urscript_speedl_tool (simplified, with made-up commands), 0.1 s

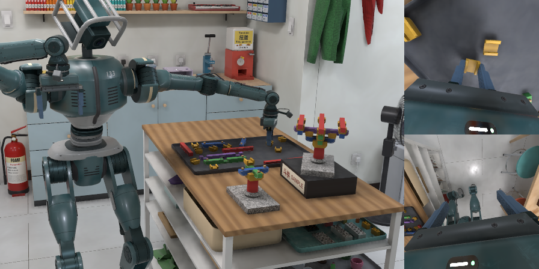R -434 408 1546, 0 100 0, -90 0 -44, 110. L 325 713 2239, 2 100 -1, -29 0 -96, 30. Base. Camera 1551, 1 29 96, 100 -2 0

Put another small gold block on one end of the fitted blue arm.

right: speedl(in_tool([0.000, 0.000, 0.000, 0.00, 0.00, 0.00]), a=5)
right: rq_move(0)
left: speedl(in_tool([0.018, 0.161, -0.112, 0.00, 0.00, -0.16]), a=5)
left: rq_move(198)
set_base([0.000, 0.000, 0.00])
